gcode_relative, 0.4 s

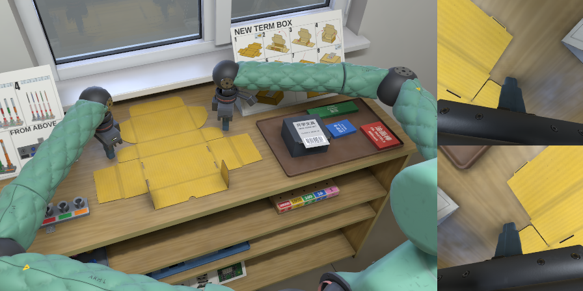R 814 78 16, -1 0 -100, -91 42 1, 0. L 815 464 17, 0 0 -100, 91 42 0, 0. Base. Camera -72 435 901, 65 -24 -72, -34 -94 1

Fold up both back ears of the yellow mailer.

T1 G91 G1 X-0.4 Y4.2 Z-6.6 A0.0 B0.0 C0.0 S0.2
T2 G91 G1 X0.0 Y-5.3 Z-6.3
